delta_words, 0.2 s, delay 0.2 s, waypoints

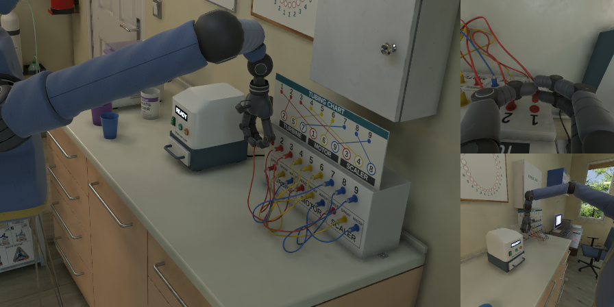R 130 841 1815, 4 100 3, -55 0 84, 0, tips 0 -13 159, 15 3 160, -15 12 161. Base. Camera 1909, 2 44 90, 100 -5 0

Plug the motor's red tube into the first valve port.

R right 3 down 1 away 2 tipaway 0t500508495i500494496m500492496 B500500500
